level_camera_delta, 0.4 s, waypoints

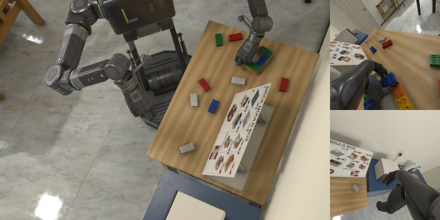R -269 1354 496, 0 100 0, 51 0 -86, 54, tips 15 12 124, 23 81 125, 6 81 125, -10 40 66, -22 39 59. L 115 1759 875, -1 100 1, 66 0 75, 25, tips 15 -26 124, 24 -67 125, 6 -66 124, -11 -43 56, -22 -42 51. Base. Camera 1801, -14 93 34, 99 15 0

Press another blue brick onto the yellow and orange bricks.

R500500500500500500499t500500500i500500500m500500500r500500500l500500500 L500501501499498499501t500501500i500499500m500499500r500500500l500500500 B500500500
